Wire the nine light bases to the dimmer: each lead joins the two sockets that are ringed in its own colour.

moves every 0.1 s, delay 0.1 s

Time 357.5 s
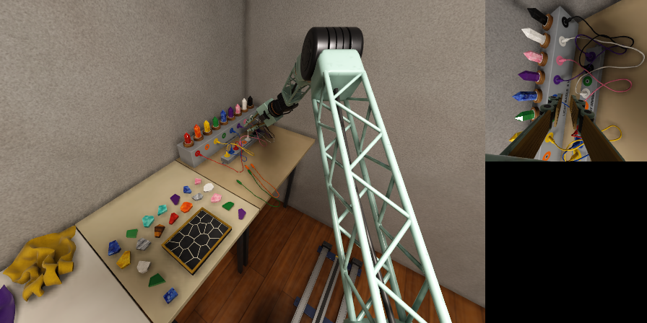C540 R506657526446570548556572459022e551528390 E498540

R500502478484525524500
R498501476484525524500
R498500476484525524500
R499502476484525523500
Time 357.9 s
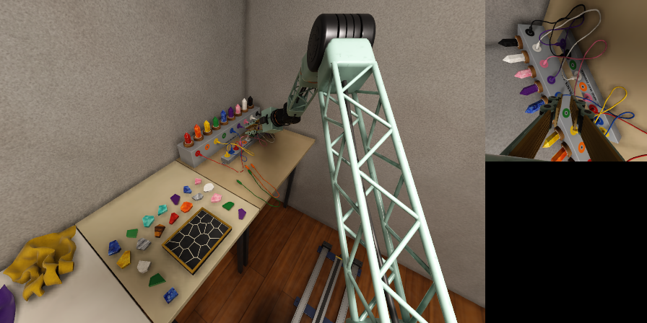C540 R506657515442559556499568427022e553522387 E498540

R498501476484525522500
R497501476484526521500
R497500475484527521500
R497499474485527521500
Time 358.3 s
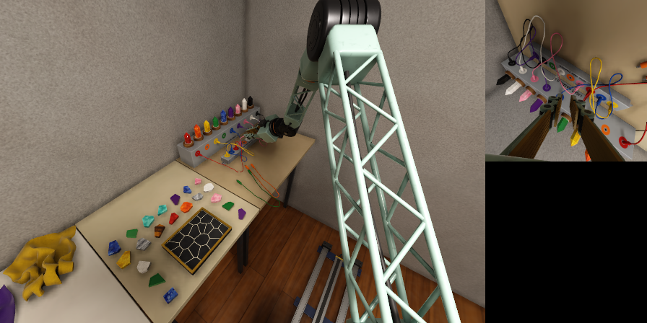C540 R505657504448554566448541425022e550515383 E498540

R497500474486527520500
R496501472487525517500
R496500469488521514500
R497499474492513508500
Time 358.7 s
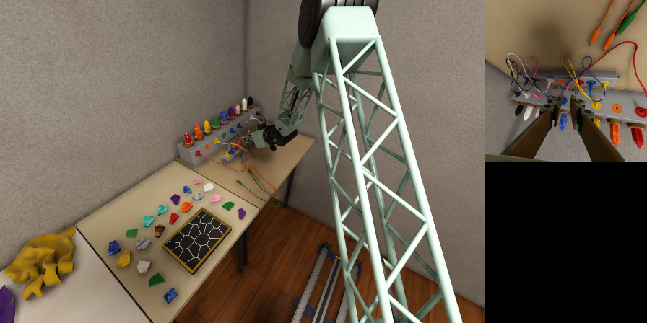C540 R504657492460554574415507448022e543507377 E498540

R498500481495505503500
R499501490
hold
hold
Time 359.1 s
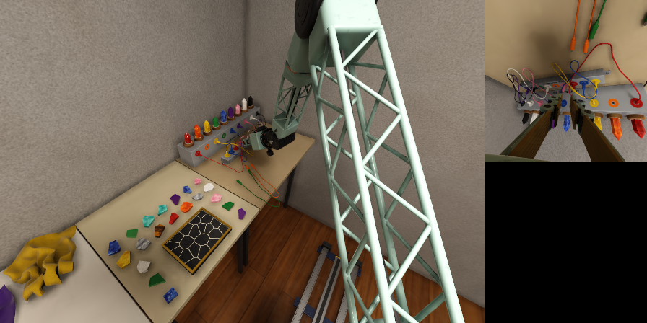C540 R504657485463556574410499456022e539502373 E498540

hold
hold
hold
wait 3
R502503497
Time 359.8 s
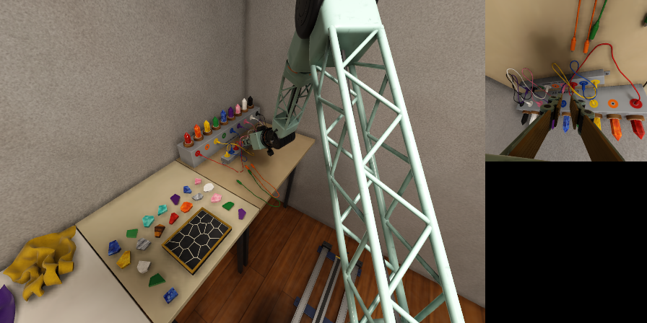C540 R504657485463557573411500455022e540502373 E498540

R504508492
R508516483
R512524476
R514528473
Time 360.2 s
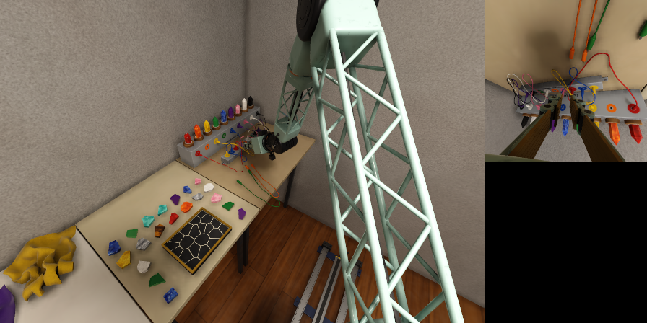C540 R507662479463557573411500455022e541503374 E498540

R514529472
R513529476
R509529483499499499500
R504529491
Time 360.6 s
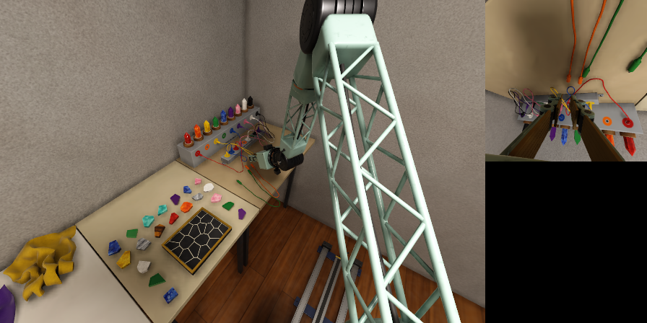C540 R513675468463557573411500455022e544510380 E498540

R501527497
R500522501
R499517504
R499509502
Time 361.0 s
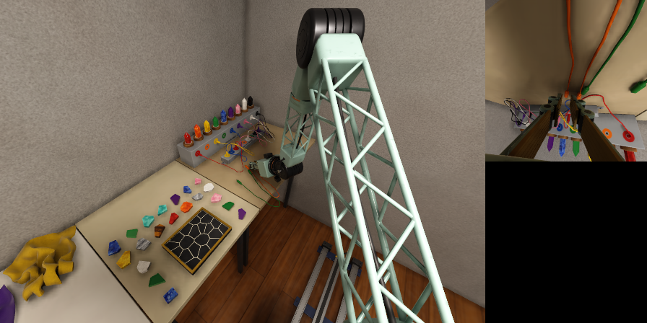C540 R513685467463557573411500454022e545519385 E498540

R499503501
hold
hold
hold
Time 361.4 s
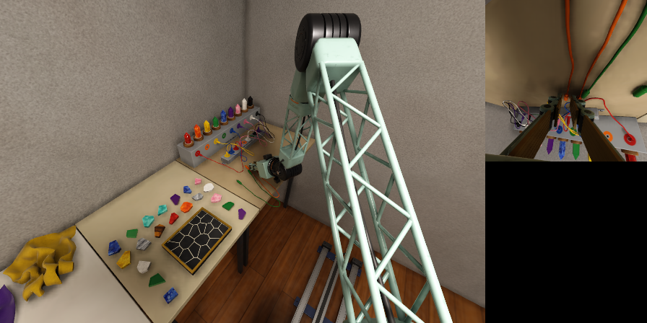C540 R513687468463558573411500454022e545522387 E498540

hold
R500500500500500500478
hold
hold
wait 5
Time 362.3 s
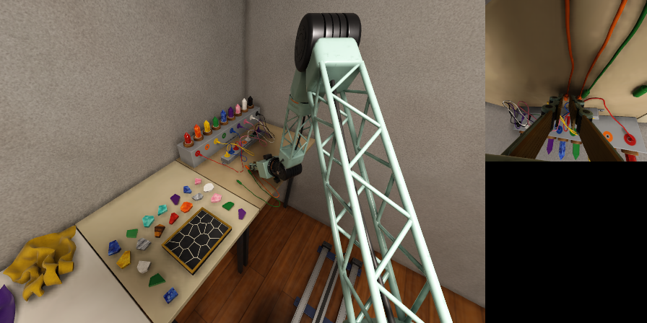C540 R513687468463558573411500454012e545522387 E498540

hold
hold
R501497500
R502491498
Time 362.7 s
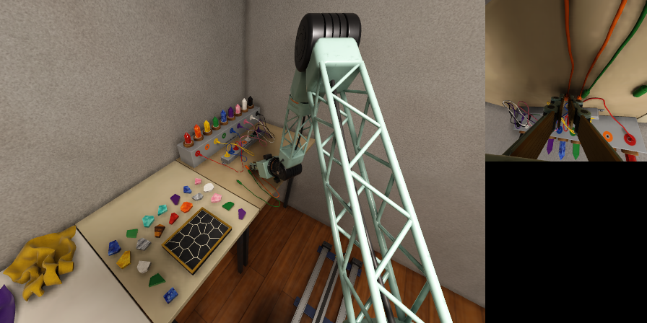C540 R513687468463558573411500454010e545522387 E498540

R502479495
R503465493
R504458493503495496500
R503457498508485490500
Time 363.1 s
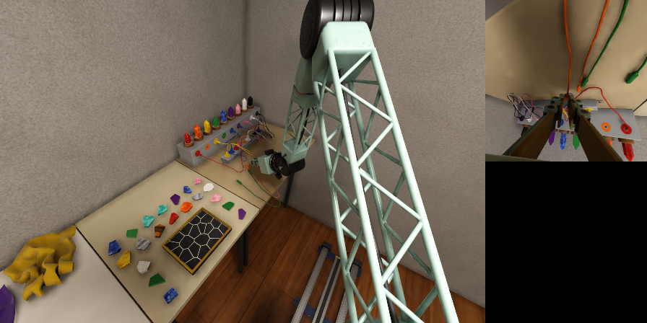C540 R514675466463557573411502454010e546514382 E498540

R501464505512477486500
R500474512515473483500
R498483519517471482500
R497489522517472481500
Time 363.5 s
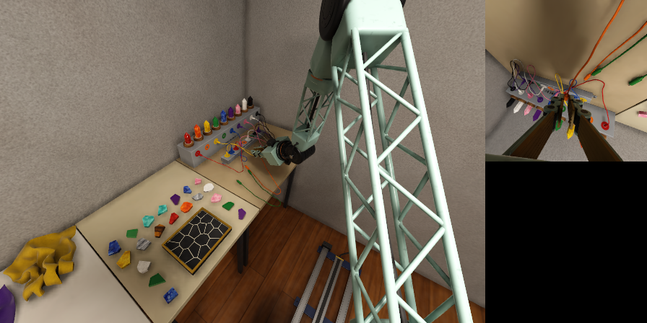C540 R514661469452554569435532431010e553503374 E498540

R497493524518473481500
R497496525518473481500
R496498525518474480500
R496499524518474480500
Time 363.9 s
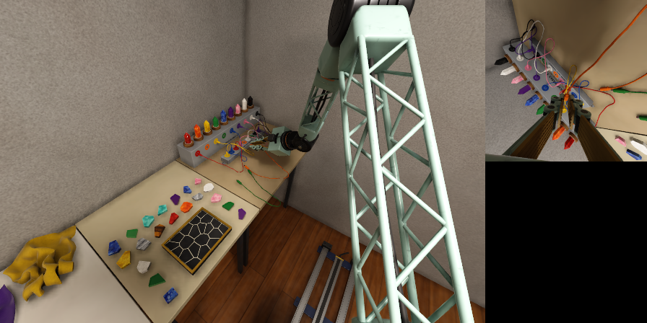C540 R513658479440553560481564425010e559507377 E498540

R496499524519475480500
R497499524519475480500
R496499523519475480500
R495499523519476480500
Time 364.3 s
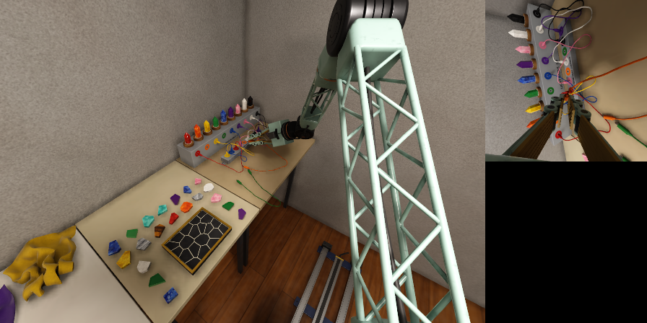C540 R511658488435556552525580445010e561512380 E498540

R495499523520476480500
R495499522520476480500
R495499522520477480500
R495498522519477479500
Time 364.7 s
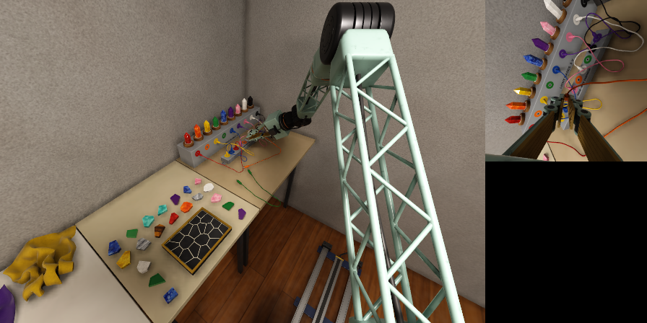C540 R509658500435563542567574492011e559517384 E498540

R494499522519476479500
R494500522519476479500
R494502522518476480500
R494502522518475479500
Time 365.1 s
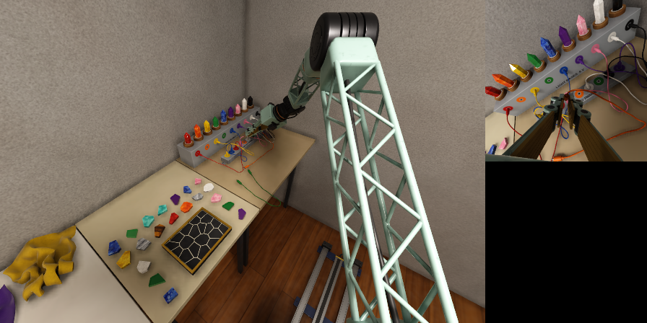C540 R507658508440571537580550534011e554521387 E498540

R493507521517475479500
R493512521516476480500
R494519519513480483500
R496528513508488489500
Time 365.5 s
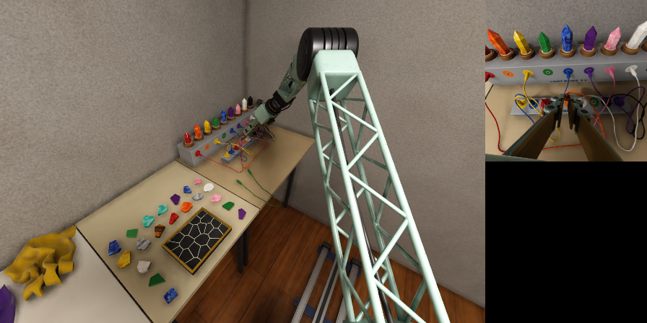C540 R504662518450580533565510575011e548529391 E498540

R497529507505495495500
R499523502503499499500
R500513499
R501507499
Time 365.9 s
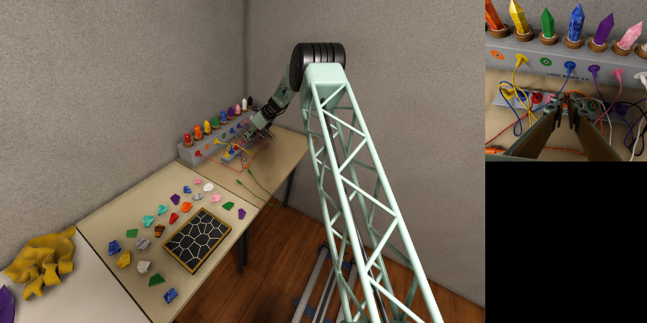C540 R503672521453582534559500581011e545537395 E498540

hold
hold
hold
hold
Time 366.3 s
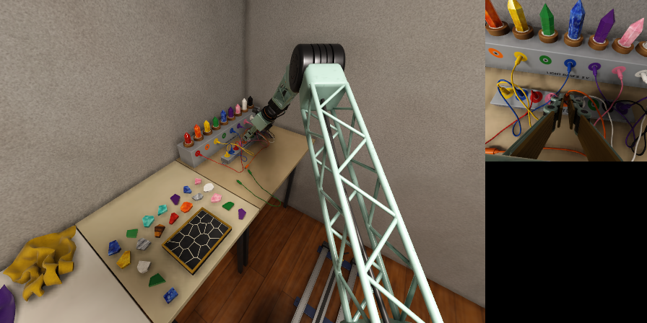C540 R503673521453582534559500581011e545538395 E498540

hold
hold
hold
hold
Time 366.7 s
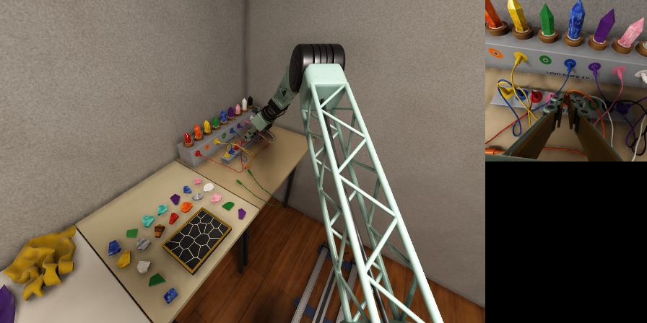C540 R503673521453582534559500581011e545538395 E498540

R500503499
R500506499499500499500
R500508500
R500507500
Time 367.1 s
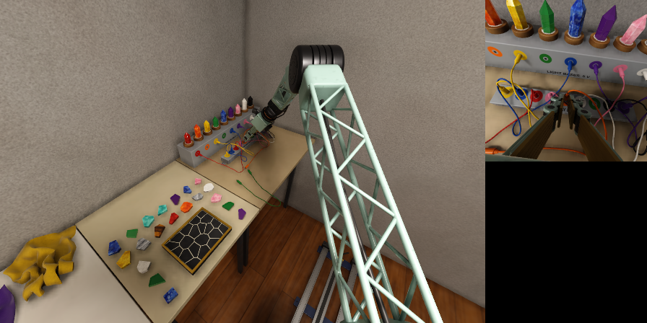C540 R503675521454582533559500581011e545538395 E498540

R500506499
R500507499
R500509500
R500511500
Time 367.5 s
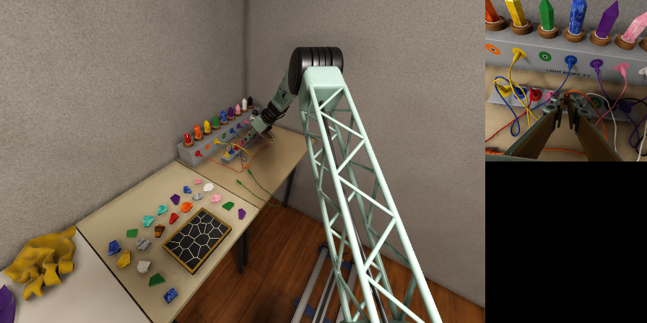C540 R503677521454582534559500581010e545540396 E498540

R500513500
R500513500
R500512499
hold
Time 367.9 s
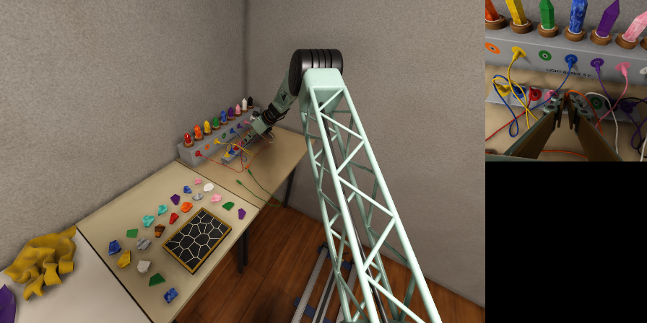C540 R503678521453581535559500581010e545541397 E498540

hold
hold
hold
hold
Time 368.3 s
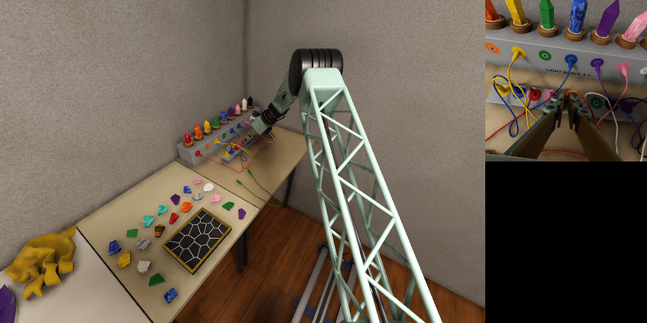C540 R503678521453581535559500581010e545541397 E498540

hold
hold
hold
hold
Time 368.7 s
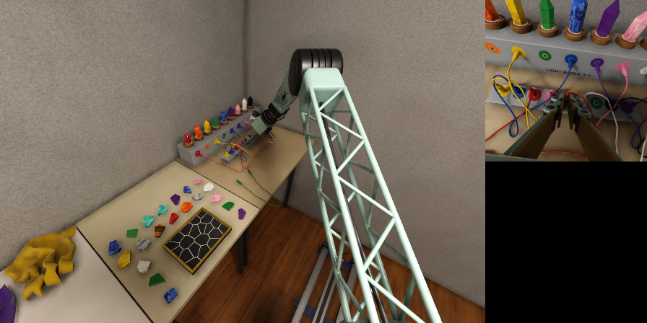C540 R503678521453581535559500581010e545541396 E498540

hold
R500507499
R500503499498500498511
R500502499
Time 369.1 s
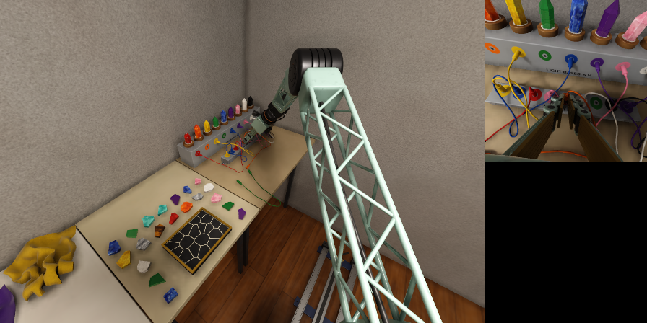C540 R503678521453581534559500581010e545540396 E498540

hold
hold
R500500500500500500500
R502496498
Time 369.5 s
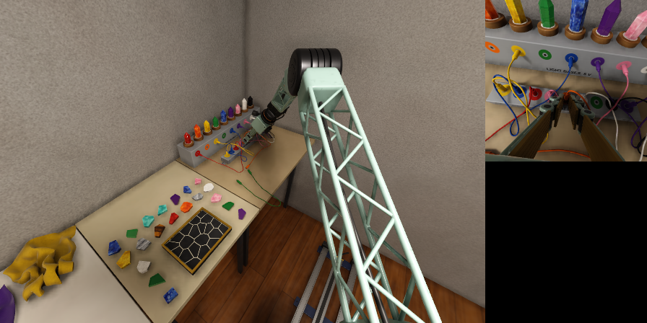C540 R503678521454582533559500581020e545540396 E498540

R505489497
R508477495500499500500
R510467493500497499500
R508465493500492497500
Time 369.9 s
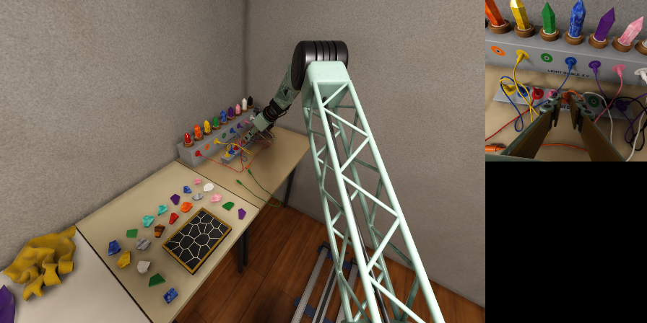C540 R505671519454582534558500581022e546536394 E498540

R503468494500487495500
R500477485500481493500
R498482474500476492500
R498488465500472490500
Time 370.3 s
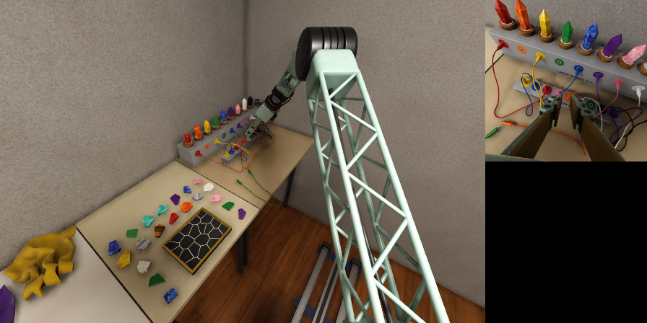C540 R507658513454585525538494592022e547528390 E498540

R498494459500469489500
R497497456501468489500
R497499455500468489500
R495500454499467488500
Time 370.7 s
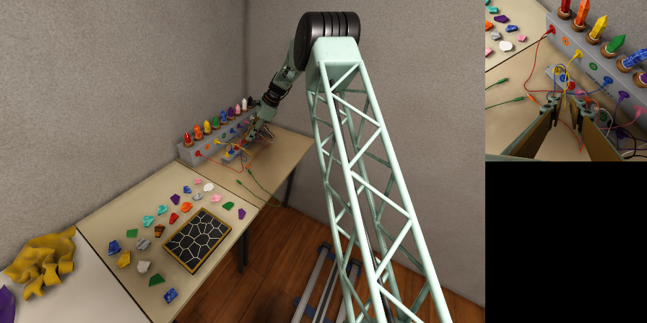C540 R506656496461592509493488599022e544521386 E498540

R496500455500467488500
R496501455500467488500
R496502455500468487500
R495507458499470487500
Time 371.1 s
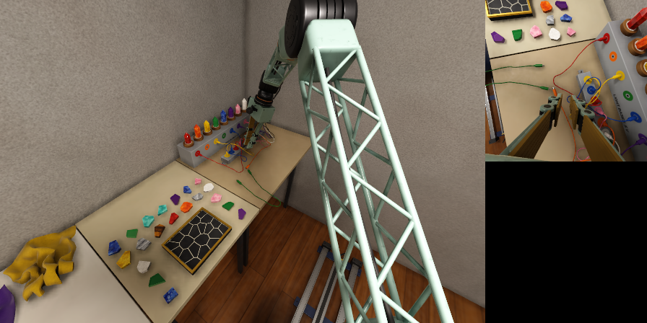C540 R505656476476597496446490583022e536512381 E498540

R495512462499473489500
R496520473499479491500
R498524482499486494500
R499523492499493497500
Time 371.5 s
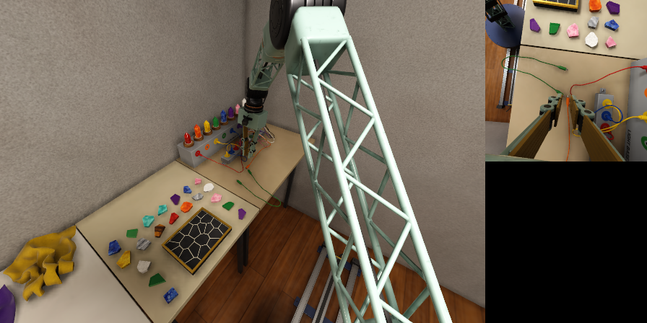C540 R503662462492599492419498559022e527507376 E498540

R500517498499497498500
R500509500
hold
R500501500
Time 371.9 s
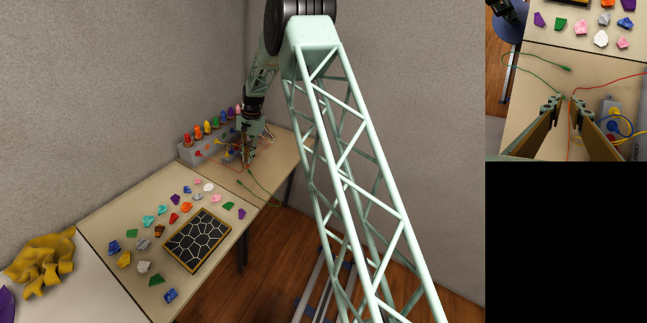C540 R503668461495599491416501555022e525511377 E498540

hold
hold
hold
R501503504
R501507508500499500500
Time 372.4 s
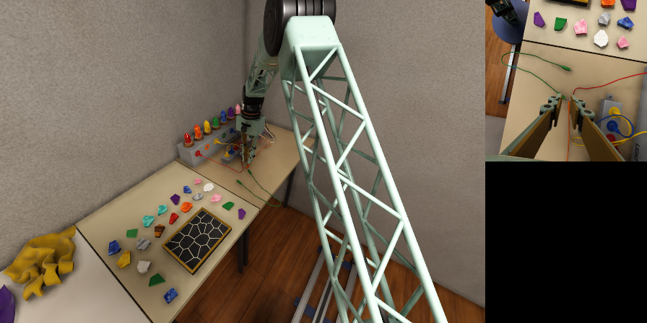C540 R503668461495599491417501555022e524511378 E498540

R502512514500498501500
R502515517500498501500
R502519517501498500500
R501522514501497500500
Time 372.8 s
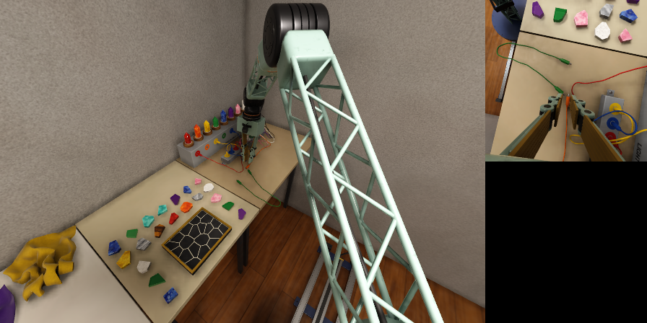C540 R504674467494599490415501553022e525517382 E498540

R501523509
R501523506
R500520502
R500515500
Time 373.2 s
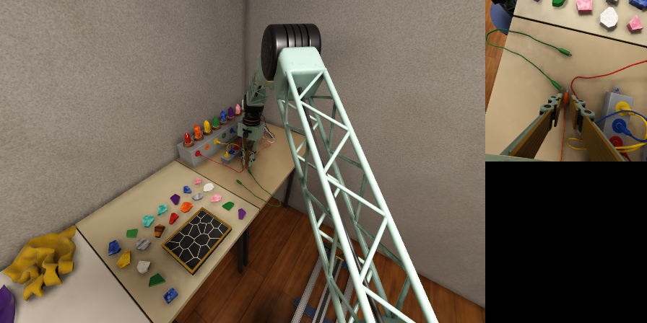C540 R504684471495599490414501551022e525527387 E498540

R500509499
R499504500
hold
hold
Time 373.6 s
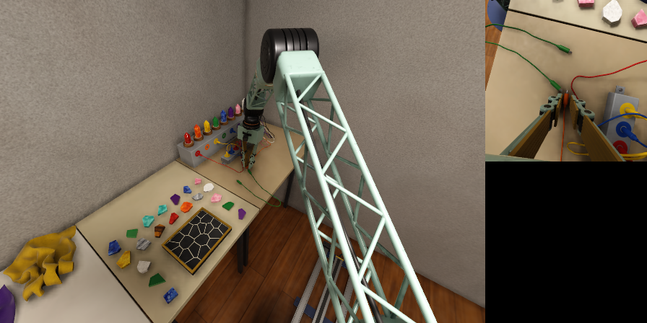C540 R504687471495599491414500551022e524529389 E498540

hold
hold
hold
R501500500500500500478
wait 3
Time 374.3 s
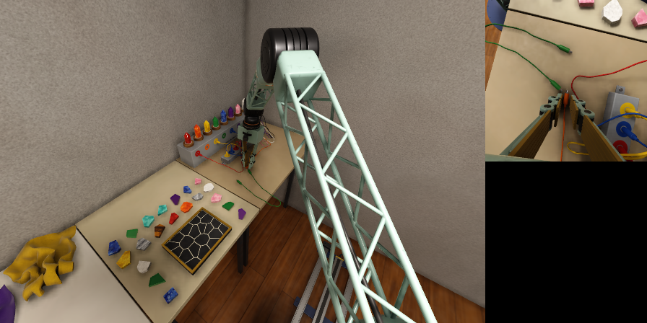C540 R504687471495599491414500551022e524529388 E498540

hold
hold
R500497500
R500491500
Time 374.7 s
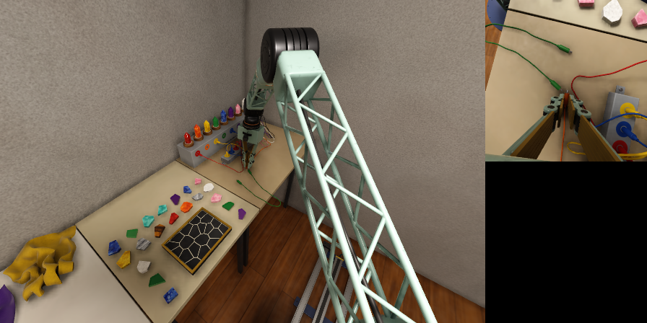C540 R504687471495599491414500551011e524529388 E498540

R500480500
R500469500
R500458500501505500500
R501450500502513500500
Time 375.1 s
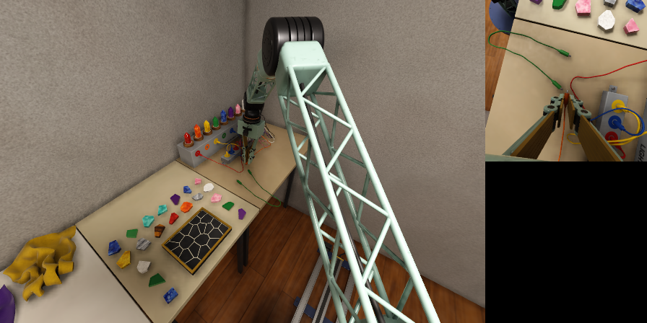C540 R504677471494600492414499552011e525523386 E498540

R498452500503520500500
R491460501503524500500
R481472505502527500500
R471480508501529500500
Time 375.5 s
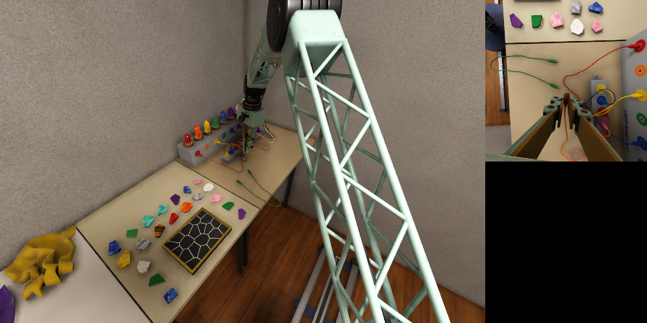C540 R502658471493600499435496576011e526508376 E498540

R462488511500531501500
R456494512500532501500
R454499513500533502500
R453500513501534502500
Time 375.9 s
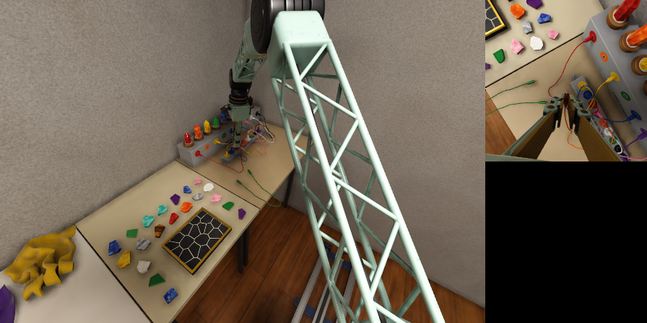C540 R487653475493600502472496596011e517509375 E498540

R454501513501534503500
R454501513501534504500
R457502513500532504500
R462504511500528504500
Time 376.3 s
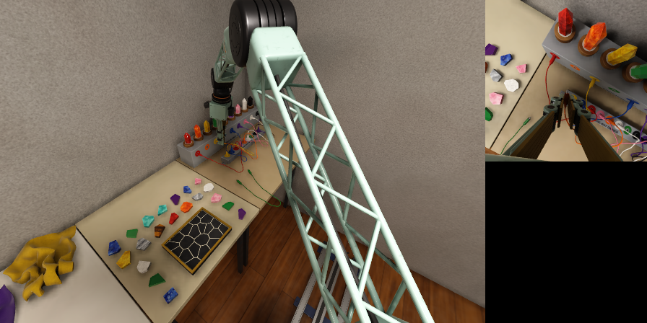C540 R464653482492600506530497595011e506515376 E498540

R470507509500522503500
R480511506500514503500
R488518504500508502500
R495526503500505501500
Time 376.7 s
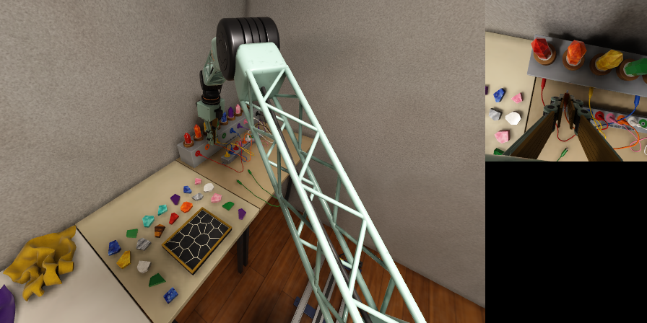C540 R453656485492599507556499583011e499523378 E498540

R497527503500502501500
R498520502
R499511501
R499504501
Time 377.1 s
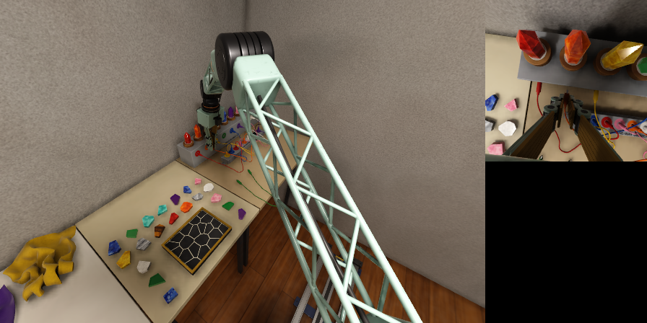C540 R451667486491599506559500581011e497530381 E498540

R500501501
hold
hold
hold
R498500502
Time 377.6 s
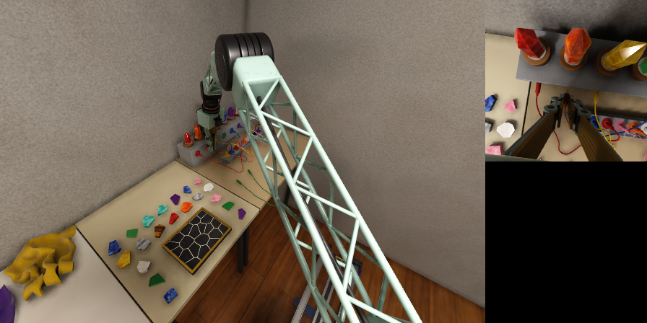C540 R451667486491599507558500581011e497530382 E498540

R495501504499501499500
R494501505
R494502504
R494500503
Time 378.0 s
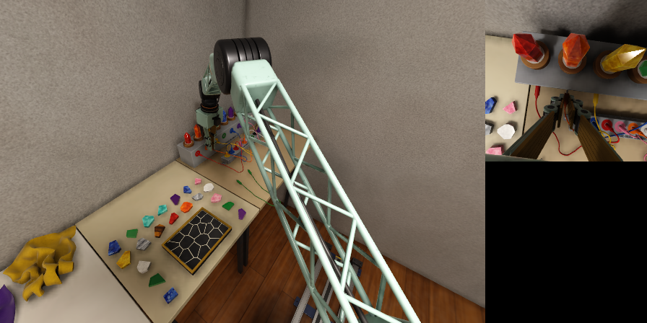C540 R450667487492600505559500581011e496534383 E498540

R494500504
R493500505
R491500507
R491500507
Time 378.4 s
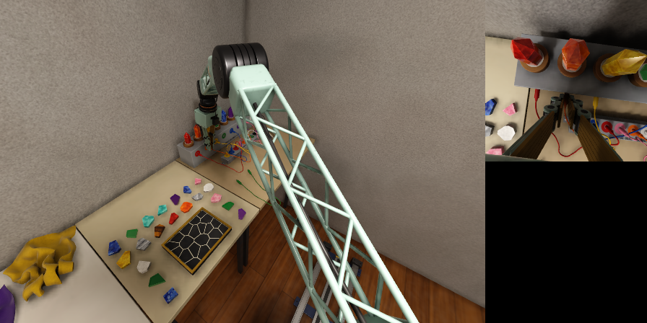C540 R448667488492600505559501581011e494536384 E498540

R492500507
hold
hold
hold
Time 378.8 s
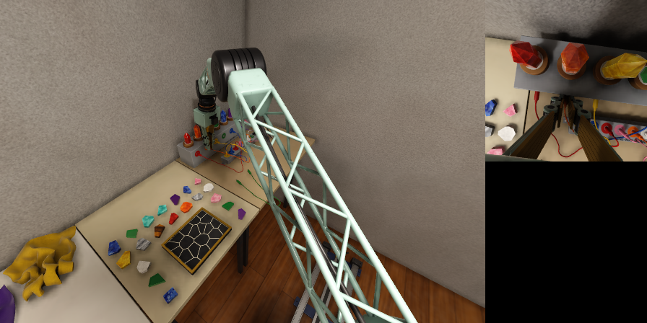C540 R447667489493600504559501581011e493539385 E498540

R496500503
R499500501503500502511
hold
hold
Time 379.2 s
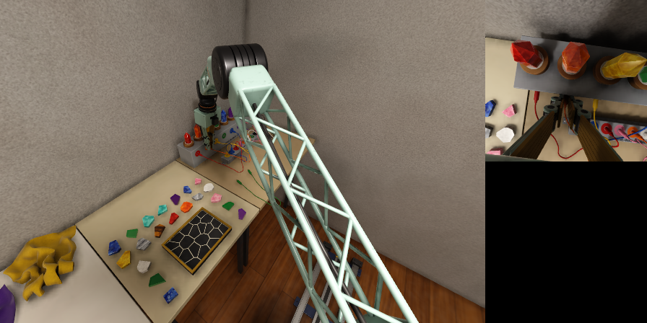C540 R447668489492600506559500581011e494536384 E498540

hold
R500500499
hold
R501499500
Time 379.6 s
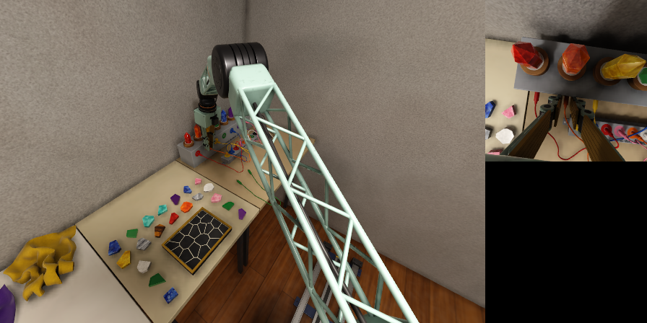C540 R447667489492599506559500581022e494536383 E498540

R501494499
R502487498
R504478497499502501500
R505473497499504503500
